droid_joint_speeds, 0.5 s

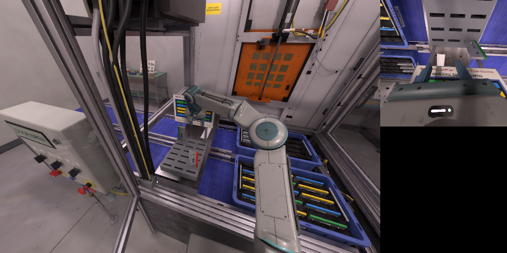R joints 1 52 71 68 -65 84 57, 634 309 1178, 31 -5 -95, -5 100 -7, 59. Torso joints 587. Base. Head 16 35. Camera 8 175 1615, 78 23 -58, 28 -96 0

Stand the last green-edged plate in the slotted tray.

[-0.62, 0.26, -0.23, -0.69, -0.18, 0.02, 0.16, 0.46, 0.001, 0.000, 0.000, 0.002, 0.00, 0.00]
